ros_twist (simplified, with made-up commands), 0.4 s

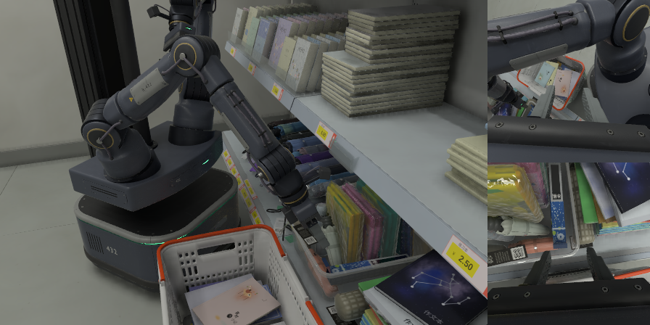R 642 -104 209, 41 20 -89, 66 -73 14, 55. L 180 -35 558, 21 -58 -79, -85 29 -44, 42. Camera 939 -883 829, -49 75 -45, 85 52 -5

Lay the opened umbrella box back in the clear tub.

finished: true
